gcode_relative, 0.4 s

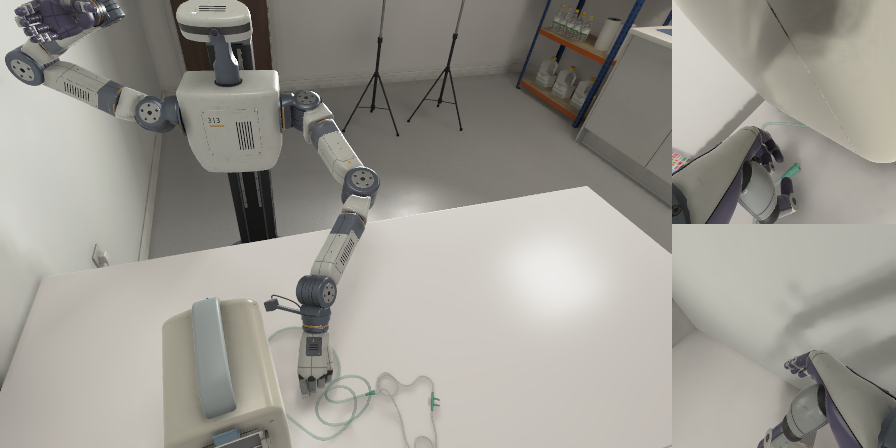R 293 -265 1414, 87 47 15, 48 -88 0, 96, tips 15 -12 123, 21 106 124, 4 106 125, -13 107 122, -28 104 102. L 785 177 763, 14 -2 -99, -98 12 -14, 12, tips 17 -28 106, 17 -66 107, 6 -43 74, -10 -40 66, -21 -39 59. Camera 1162 168 1628, -72 11 -69, 12 99 3

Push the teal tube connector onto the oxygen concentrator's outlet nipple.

T2 G91 G1 X0.6 Y1.0 Z-14.5 A0.0 B0.0 C0.5 S11.8
